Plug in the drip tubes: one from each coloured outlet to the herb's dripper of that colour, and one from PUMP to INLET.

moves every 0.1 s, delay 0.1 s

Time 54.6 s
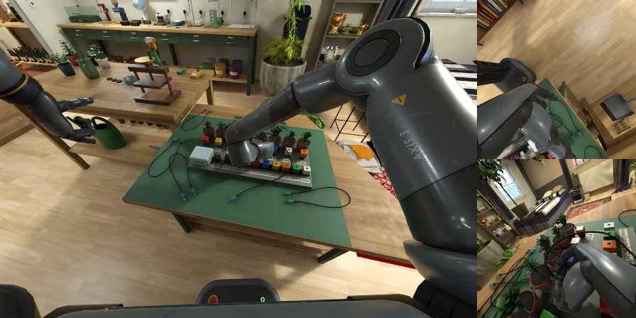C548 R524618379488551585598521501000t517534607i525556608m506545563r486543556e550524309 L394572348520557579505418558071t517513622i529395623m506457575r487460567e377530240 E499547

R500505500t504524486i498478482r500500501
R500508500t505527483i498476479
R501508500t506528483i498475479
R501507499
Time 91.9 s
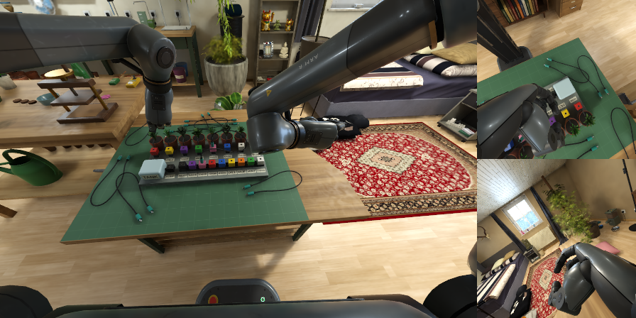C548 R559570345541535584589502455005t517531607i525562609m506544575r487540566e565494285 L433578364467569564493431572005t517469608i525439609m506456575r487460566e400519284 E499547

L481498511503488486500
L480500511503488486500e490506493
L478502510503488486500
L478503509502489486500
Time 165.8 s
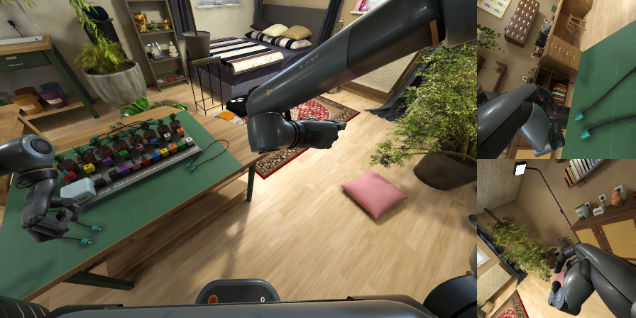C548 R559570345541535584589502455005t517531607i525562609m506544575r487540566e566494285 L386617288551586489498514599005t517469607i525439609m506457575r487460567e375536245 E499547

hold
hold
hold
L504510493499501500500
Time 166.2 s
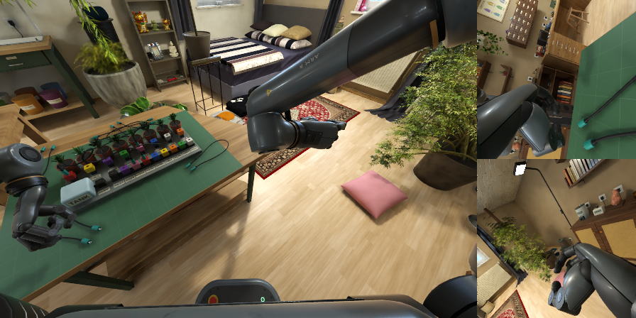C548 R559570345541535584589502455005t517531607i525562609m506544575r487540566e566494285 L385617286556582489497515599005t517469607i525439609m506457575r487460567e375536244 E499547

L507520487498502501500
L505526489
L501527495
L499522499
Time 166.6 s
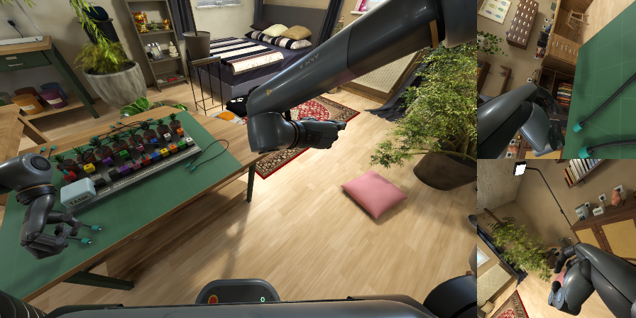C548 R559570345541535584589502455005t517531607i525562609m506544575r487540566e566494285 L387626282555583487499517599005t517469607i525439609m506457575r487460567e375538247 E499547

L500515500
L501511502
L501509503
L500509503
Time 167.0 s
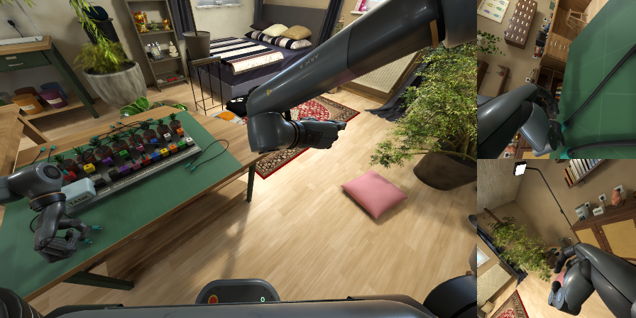C548 R559570345541535584589502455005t517531607i525562609m506544575r487540566e566494285 L387632283555583487499517599004t516468606i525439609m506457575r487460567e375540250 E499547

L500511501t501502503
Lt502504504
Lt503506506
Lt505508507
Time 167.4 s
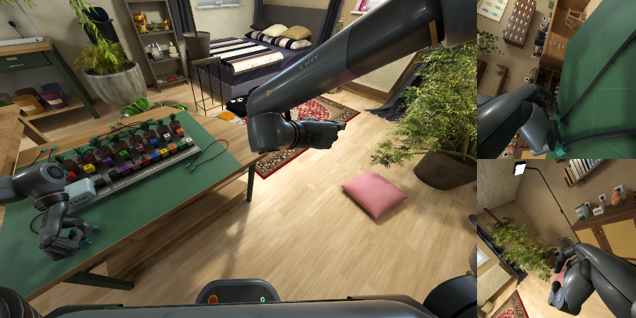C548 R559570345541535584589502455005t517531607i525562609m506544575r487540566e565494285 L387634284555583487498516599000t514465603i525439609m506457575r487460567e375540251 E499547

Lt505508508
Lt506509508
Lt507510508
Lt507510509
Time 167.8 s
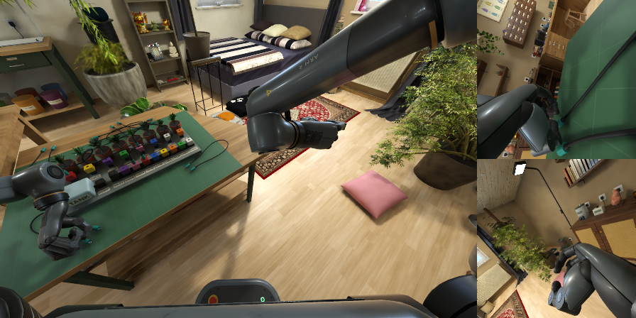C548 R559570345541535584589502455005t517531607i525562609m506544575r487540566e565494286 L387633284555583488499516599002t515466604i525439609m506457575r487460567e374540251 E499547

Lt508511509
L499509499t505506507i500503500
L501505501t502501504i499505500
L502501503t502500503
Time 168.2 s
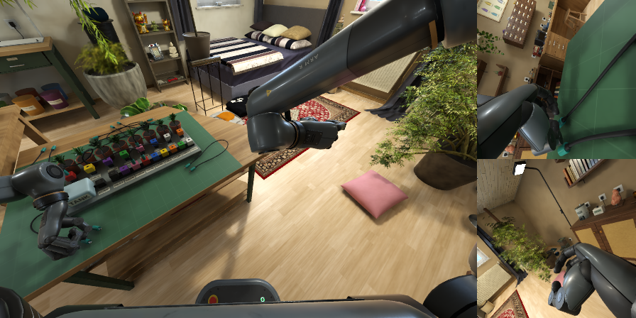C548 R559570345541535584589502455005t517531607i525562609m506544575r487540566e565494286 L387633284554583488499516599000t516464605i525441609m506457575r487460567e374540251 E499547

L502500502t501500503i499505500
Lt501500502i500505500
Lt501499502i500505500
Lt501498501i500504500
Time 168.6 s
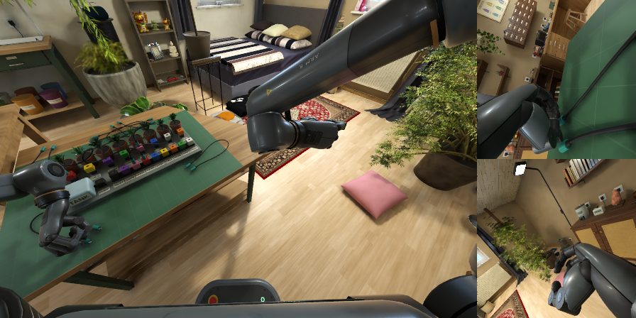C548 R559570345541535584589502455005t517531607i525562609m506544575r487540566e565494285 L388632284555583487499516599000t517462606i524447609m506457575r487460567e375540251 E499547

L500500500t500497501i500500499
hold
Lt500497501
Lt501501500i500503499r500500499
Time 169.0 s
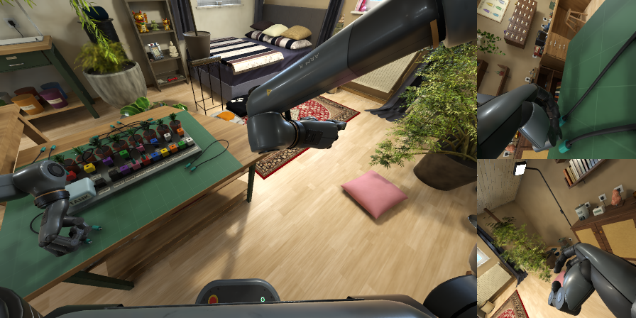C548 R559570345541535584589502455005t517531607i525562609m506544575r487540566e566494285 L388632284555583487499517599000t517460607i525446609m506457575r487460567e375540251 E499547

Lt501501500m500500498r500500497
Lm500500497
Lt500503500i500498500m500500499r500500499
Lt500508501i501492500m500500501r500500502
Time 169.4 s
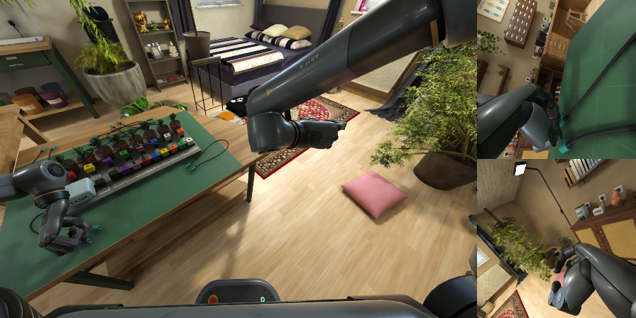C548 R559570345541535584589502455005t517531607i525562609m506544575r487540566e566494285 L388632284555583487499517599000t517461607i524448609m506456572r487460564e375540251 E499547

Lt500510501i501489500m500500503
Lt501509501r500500502
Lt501507501
hold
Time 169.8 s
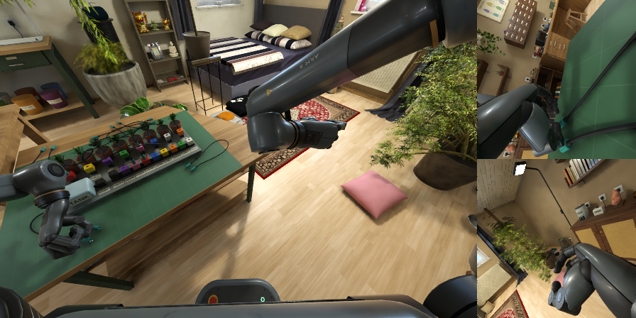C548 R559570345541535584589502455005t517531607i525562609m506544575r487540566e566494285 L388632284555583487499517599008t517471608i525437609m506457575r487460567e375540251 E499547

Lt500501500
L500500500t500499500
L500501500
L500499500
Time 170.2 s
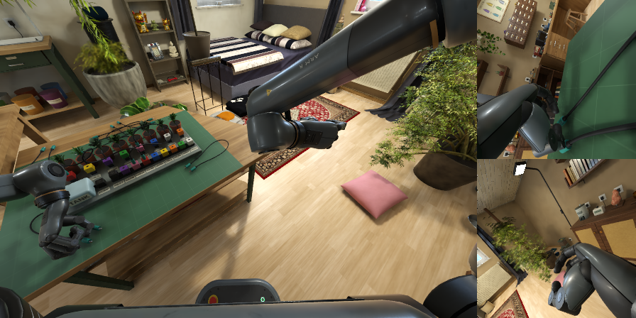C548 R559570345541535584589502455005t517531607i525562609m506544575r487540566e566494285 L388632284555583487499517599008t517471608i525437609m506457575r487460567e375540251 E499547

L501492500t500499500
L501484500
L500476500
L500470500
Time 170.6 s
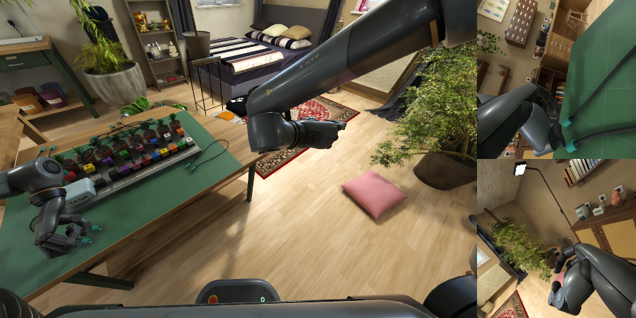C548 R559570345541535584589502455005t517531607i525562609m506544575r487540566e566494285 L388626284555583487499516599008t517471608i525437609m506457575r487460567e375538247 E499547

L500469499
L500472500
L500485500
L500496500
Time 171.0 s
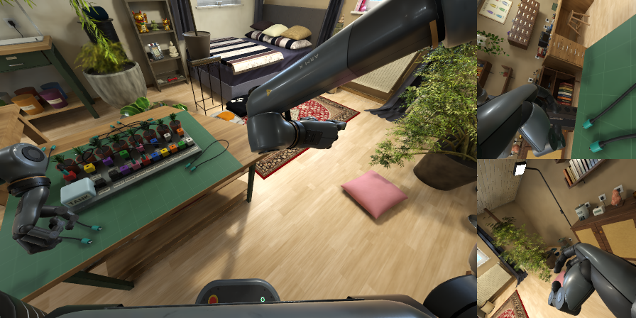C548 R559570345541535584589502455005t517531607i525562609m506544575r487540566e566494285 L388615284554583487499516599007t517470608i525437609m506457575r487460567e375536242 E499547

hold
hold
L500513499500499498500
L499525498501497497500
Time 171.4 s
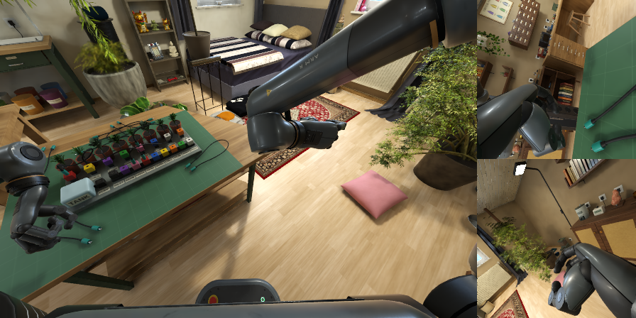C548 R559570345541535584589502455005t517531607i525562609m506544575r487540566e565494285 L388617284556582487498517599007t517470608i525437609m506457575r487460567e375536243 E499547

L499530498
L499529499
L500522499500500500500
L500515500
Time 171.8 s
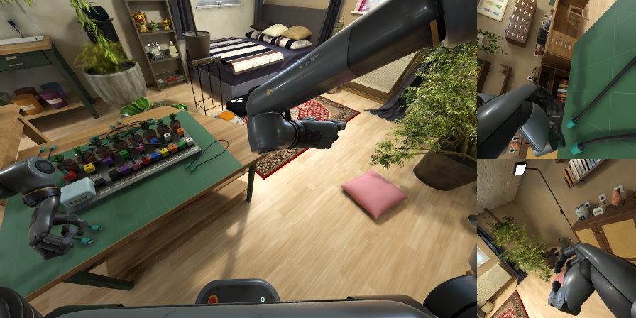C548 R559570345541535584589502455005t517531607i525562609m506544575r487540566e566494285 L388628283558581489497516599007t517470608i525437609m506457575r487460567e375538247 E499547

L500511502
L501509503
L501508503
L500507502
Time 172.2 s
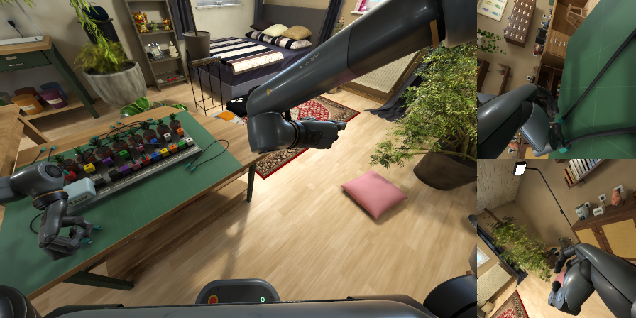C548 R559570345541535584589502455005t517531607i525562609m506544575r487540566e566494285 L388633285558581489497516599007t516469607i525437609m506457575r487460567e375541251 E499547

L501507500
Lt502502501
Lt503503501
Lt504503501
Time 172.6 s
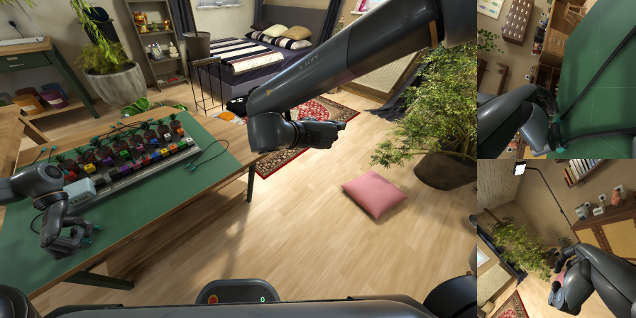C548 R559570345541535584589502455005t517531607i525562609m506544575r487540566e565494286 L388633285557581490496514599006t515469607i525437609m506457575r487460567e375541251 E499547

L501504501
L501502500499500499500t505504502
L500500500t505504502
L500500500499500500500t505504502
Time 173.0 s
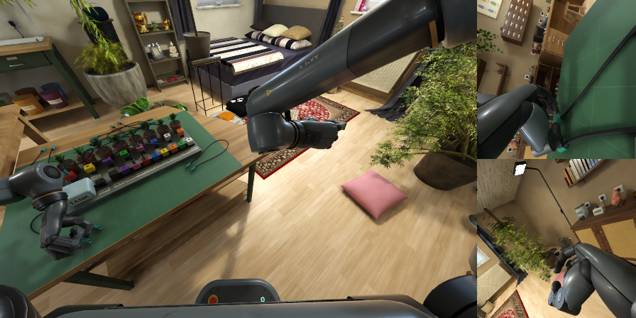C548 R559570345541535584589502455005t517531607i525562609m506544575r487540566e565494285 L388633285558581491496514599007t517470607i525437609m506457575r487460567e375540250 E499547

hold
hold
hold
hold
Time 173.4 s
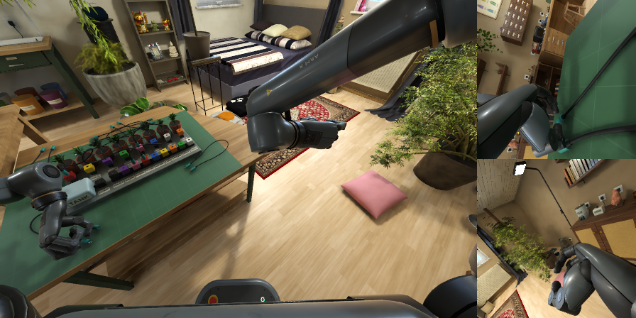C548 R559570345541535584589502455005t517531607i525562609m506544575r487540566e565494285 L388633285558581491496513599009t518472608i525437609m506457575r487460567e375540250 E499547

L500498500
L501493499500500499500
L503493498499499498500t501500500
L505495496497499498500t498498499
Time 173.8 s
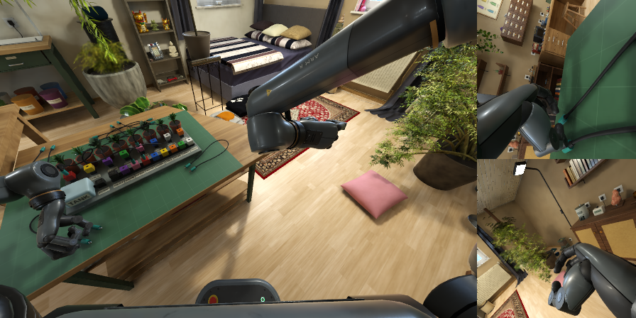C548 R559570345541535584589502455005t517531607i525562609m506544575r487540566e566494285 L389631284559581491496514599010t521473609i525437609m506457575r487460567e375540248 E499547

L504501497t497498499
L501508500
L500511502
L501510503
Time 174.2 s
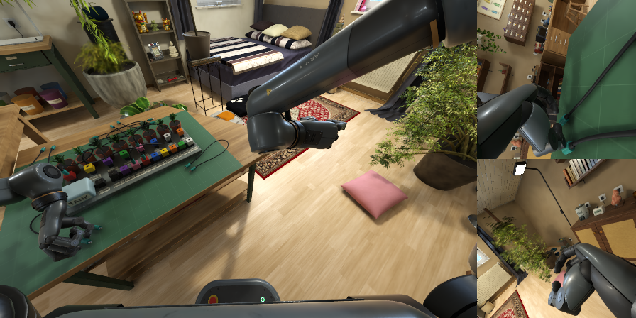C548 R559570345541535584589502455005t517531607i525562609m506544575r487540566e566494285 L390633284560580490495516599007t517470607i525437609m506457575r487460567e375541250 E499547

L501510503500500500500
L501511503e502502511
Le501502508
L500505501t501500500i500503500m500500499
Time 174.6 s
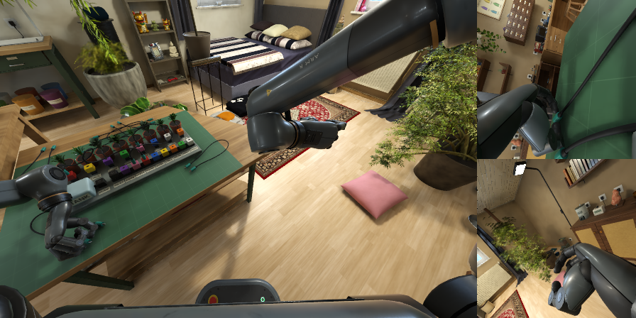C548 R559570345541535584589502455005t517531607i525562609m506544575r487540566e565494285 L390635285559580490495516599007t517469607i526436608m506457575r487460567e375541253 E499547

Lt501495498i499508498m500500497r500500497
Lt502489496i499512495
Lt502488496i499511496m500500497r500500497
Lt501494499i499506499m500500497r500500497
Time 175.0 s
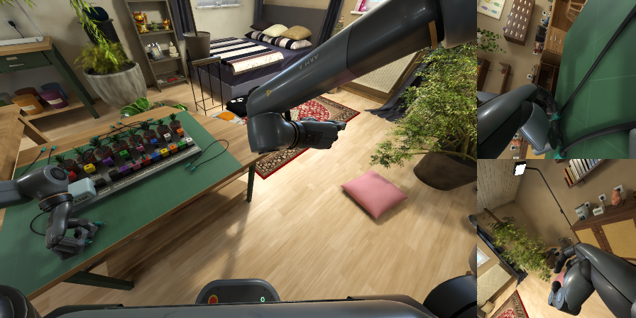C548 R559570345541535584589502455005t517531607i525562609m506544575r487540566e565494285 L390635285559580489495517598000t517465605i525441606m506456572r487460564e375542253 E499547

Lt501499501i500502501m500500497r500500497
Lt500504501i500498502m500500497r500500497
Lt500505502i500497503m500500497r500500497
Lm500500499r500499500
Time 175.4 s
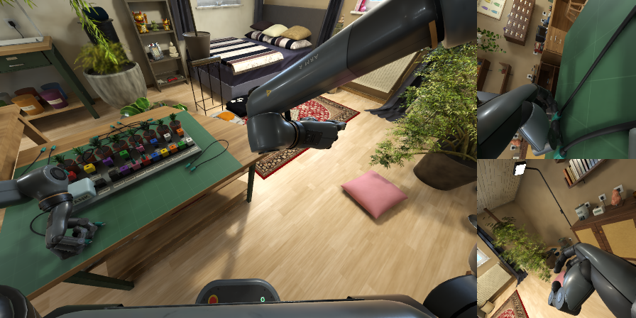C548 R559570345541535584589502455005t517531607i525562609m506544575r487540566e565494285 L390635285559580489495517598002t517467606i525441606m506456568r487460560e375542253 E499547

Lt501502502i500498503m500500502r500499502
Lm500500503r500500504
Li500499502m500500503
L499503500m500500503r500500502
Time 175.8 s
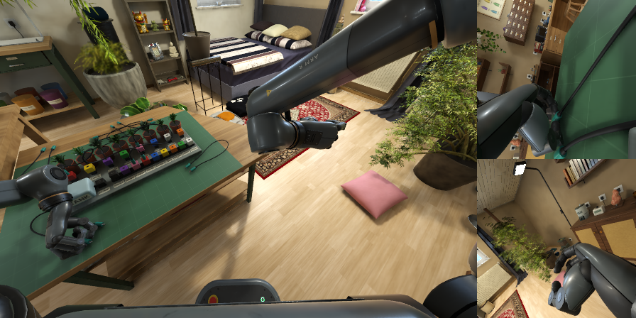C548 R559570345541535584589502455005t517531607i525562609m506544575r487540566e565494285 L390635285559580490495516599002t517467606i525441606m506456571r487459563e375542253 E499547

L497501501r500500502
L496499501
Lt500503501i500497502
L498500500t500502500i500497501
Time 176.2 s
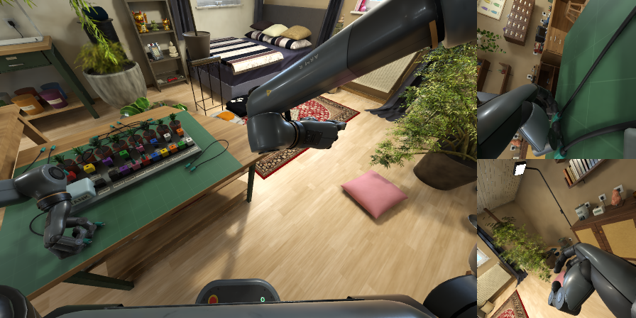C548 R559570345541535584589502455005t517531607i525562609m506544575r487540566e566494285 L389635285560580490495516599003t517468607i525440608m506456573r487459565e375542252 E499547

hold
hold
Lt500498500i500501500
Lt501494499i500506499
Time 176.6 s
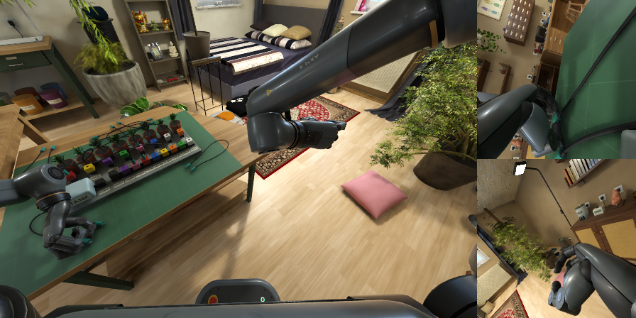C548 R559570345541535584589502455005t517531607i525562609m506544575r487540566e566494285 L389635285560580490495516599005t517469607i525438608m506456573r487459565e375542253 E499547

Lt501489496i499511496m500500498r500500498
Lt502485493i499514493m500500497r500500497
Lt502488495i499511494m500500497
Lt502492497i499508496m500500497r500500497
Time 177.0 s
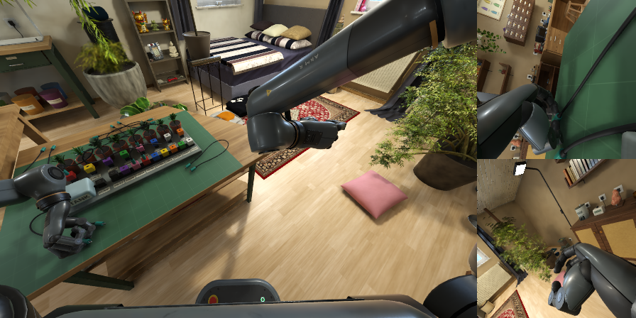C548 R559570345541535584589502455005t517531607i525562609m506544575r487540566e566494285 L389635285560580490495516599000t516465606i525442608m506456570r487459562e375542253 E499547

Lt502494498i499506497m500500497r500500497
Lt502493497i499508496m500500497
Lt502491495i499510494m500500497r500499497
Lt503489494i499512493m500500497
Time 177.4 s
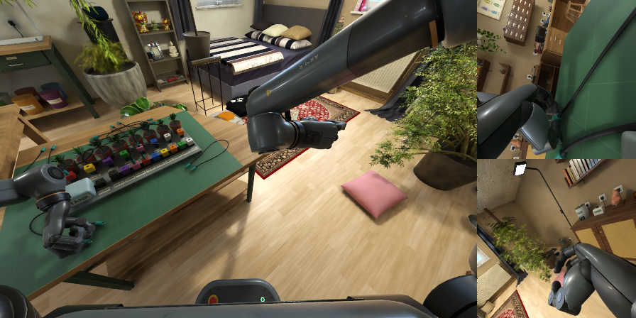C548 R559570345541535584589502455005t517531607i525562609m506544575r487540566e566494285 L389635285559580490495516599000t517464607i525442608m506456566r487459559e375542253 E499547

L501494501500500501500t503487494i499513492m500499498r500499498
L502484503500500502500t504486493i499514491m500499498r500499498
L506479512501502506500t503487494i499514492
L511481522502504512500t502492497i499510495r500499499
